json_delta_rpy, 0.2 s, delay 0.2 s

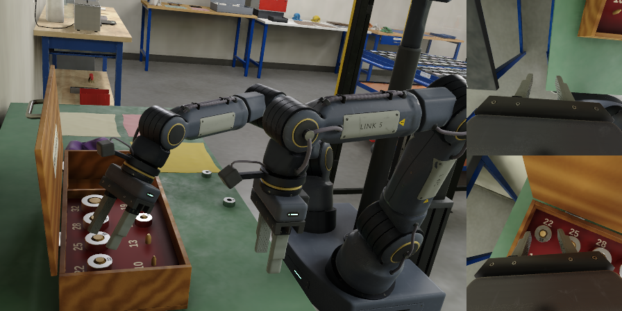R 661 173 132, 46 25 -85, 47 -88 0, 54. L 417 357 192, 1 0 -100, -1 -100 0, 46. Base. Camera 715 956 616, -32 -88 -37, -95 29 12

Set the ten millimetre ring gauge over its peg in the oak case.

{"right": {"position": {"x": -11.4, "y": -16.7, "z": 0.5}, "rotation": {"roll": -0.1, "pitch": 0.5, "yaw": 0.0}, "grip": 0.45}}
